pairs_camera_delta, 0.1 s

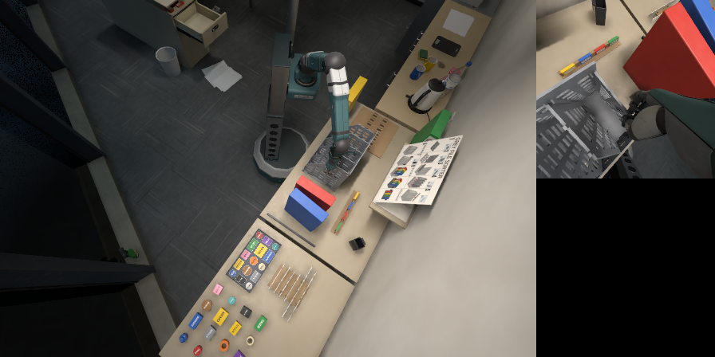R 364 -97 1385, 25 -23 94, -39 86 31, 0, tips 21 64 113, 23 76 98, 4 77 105. Base. Camera 2286, 3 -36 -93

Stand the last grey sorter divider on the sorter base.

position x=-1 y=+1 z=+5 rotation rx=-0.1 ry=+0.0 rz=+0.0 thumb thumb_x=+1 thumb_y=+9 thumb_z=-7 index index_x=+0 index_y=-1 index_z=+0 middle middle_x=+0 middle_y=-1 middle_z=+0 | base forward=+0 left=+0 turn_left=+0.0
